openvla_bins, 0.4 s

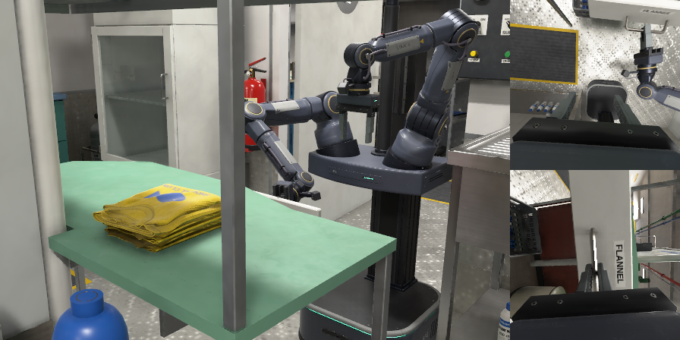R 41 126 1514, -48 35 -80, -8 -93 -36, 10. L 283 -93 1474, 0 97 26, -74 -17 65, 71. Base. Camera 1267, 0 -97 -26

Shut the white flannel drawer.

110 133 108 128 128 128 13 128 128 128 128 128 128 164 128 128 128
